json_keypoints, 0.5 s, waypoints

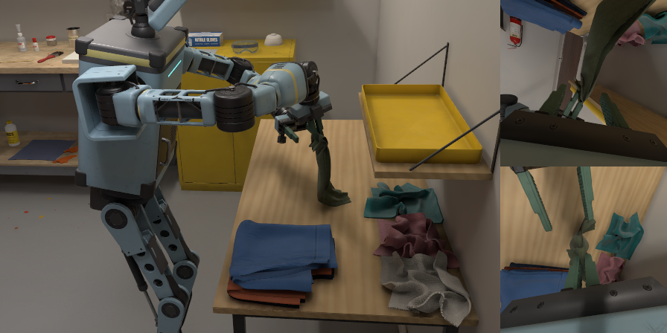R 549 -44 1071, 23 13 -96, 85 45 27, 8. L 513 21 1037, 47 -87 -14, 88 48 0, 63. Base. Camera 518 -1549 1717, -11 89 -45, 99 10 -4
{"right": {"points": [521.0, -59.5, 1187.0, 537.3, -50.7, 1067.6, 560.8, -38.2, 1074.9]}, "left": {"points": [456.9, 126.0, 1053.9, 549.9, 41.2, 1037.4, 476.8, 1.7, 1037.5]}, "base": [0.0, 0.0, 0.000]}

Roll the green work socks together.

{"right": {"points": [502.3, -23.9, 1187.9, 518.6, -15.1, 1068.6, 542.0, -2.7, 1075.9]}, "left": {"points": [456.7, 126.1, 1054.3, 549.7, 41.3, 1037.9, 476.5, 1.8, 1037.9]}, "base": [-0.1, -0.1, 0.000]}
